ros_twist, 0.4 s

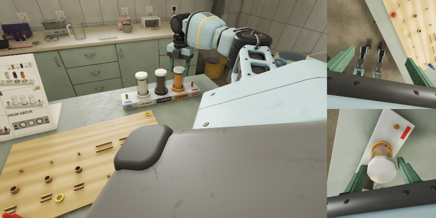R 308 -775 133, 0 0 -100, -98 19 0, 66. L 431 -34 317, 0 0 -100, 0 -100 0, 110. Base. Head -70 40. Camera 134 -80 492, 26 -72 -64, -94 -34 0

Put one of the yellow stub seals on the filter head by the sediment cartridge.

right_twist: {linear: {x: 0.002, y: 0.002, z: 0.035}, angular: {x: 0.00, y: 0.00, z: 0.00}}
right_gripper: {position: 0.066}
left_twist: {linear: {x: 0.000, y: 0.000, z: 0.000}, angular: {x: 0.00, y: 0.00, z: 0.00}}
left_gripper: {position: 0.110}
cmd_vel: {linear: {x: 0.000, y: 0.000}, angular: {z: 0.000}}
head: {pan: 0.00, tilt: 0.00}
